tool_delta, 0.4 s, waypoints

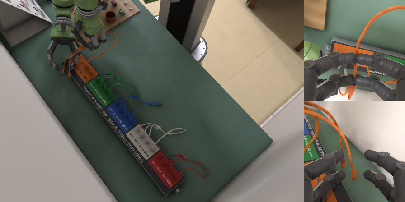R -269 903 478, 6 23 -97, -96 -26 -11, 29, tips 18 -22 146, 18 23 146, -18 23 146, -18 -23 146. L -169 840 538, -10 99 -12, 80 1 -60, 0, tips 18 8 132, 18 -5 132, -18 -6 132, -18 7 132. Base. Camera 980, 6 93 36, 100 -6 0

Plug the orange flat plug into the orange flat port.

R500500504500500500488t500506500i500494500m500494500r500506500 L500500500t501485489i500522484m500521484r500479485 B500500500
